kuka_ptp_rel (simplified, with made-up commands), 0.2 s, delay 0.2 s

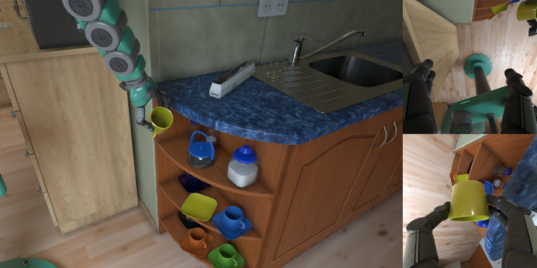R joints 19 7 1 33 40 1 -67, 558 -367 478, 41 -6 -91, 91 14 40, 59, tips 0 -40 145, 12 35 146, -12 38 146. L joints -24 8 -5 16 9 30 90, 528 -78 719, 0 0 -100, -47 -88 0, 126, tips 0 75 145, 12 -74 147, -12 -74 147. Camera 1 -908 928, 69 47 -55, 58 -81 5

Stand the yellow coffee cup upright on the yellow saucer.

R: PTP_REL {A1 -1.98, A2 2.14, A3 3.04, A4 0.67, A5 -3.67, A6 -4.34, A7 -6.67}
R: GRIP(44.5)
